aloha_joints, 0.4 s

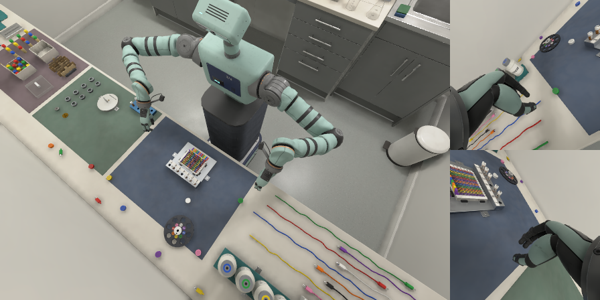R joints 55 76 -45 129 82 -77 68, 456 -207 118, 0 0 -100, 92 39 0, 22, tips 13 22 105, 19 56 105, 6 57 105. L joints 4 78 26 129 102 -104 70, 402 398 191, 0 -1 -100, -100 -8 0, 7, tips 13 -25 104, 13 -53 106, 6 -37 62. Torso joints 239. Base. Camera 629 411 1012, -30 -24 -92, -59 81 -2
[0.068, 1.354, 0.452, 2.244, 1.788, -1.808, 1.225, 0.09, 0.013, -0.025, 0.104, 0.013, -0.053, 0.106, 0.006, -0.037, 0.062, 0.960, 1.334, -0.780, 2.258, 1.438, -1.348, 1.181, 0.27, 0.013, 0.022, 0.105, 0.019, 0.056, 0.105, 0.006, 0.057, 0.105, 0.239, 0.000, 0.000, 0.000]

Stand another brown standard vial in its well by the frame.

[0.070, 1.355, 0.448, 2.242, 1.786, -1.808, 1.225, 0.09, 0.013, -0.025, 0.104, 0.012, -0.053, 0.105, 0.006, -0.037, 0.063, 0.635, 1.765, -0.632, 2.237, 1.688, -0.815, 0.495, 0.27, 0.013, 0.021, 0.104, 0.019, 0.056, 0.105, 0.006, 0.057, 0.105, 0.239, 0.000, 0.000, 0.000]
